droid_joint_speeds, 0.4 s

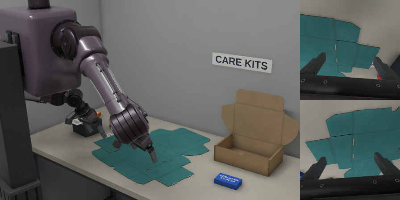R joints -5 52 -47 118 -13 -50 77, 360 -147 109, 44 16 -88, -6 99 15, 110. L joints -32 28 -17 118 -8 -55 41, 343 182 97, 42 -8 -90, 0 100 -9, 110. Torso joints 911. Base. Camera -514 -1255 832, 60 73 -33, 77 -64 -3

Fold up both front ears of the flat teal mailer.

[-0.24, -0.02, 0.16, 0.00, 0.14, -0.12, -0.16, 0.00, 0.00, 0.00, 0.00, 0.00, 0.00, 0.00, 0.00, 0.00, 0.000, 0.000, 0.000, 0.000]
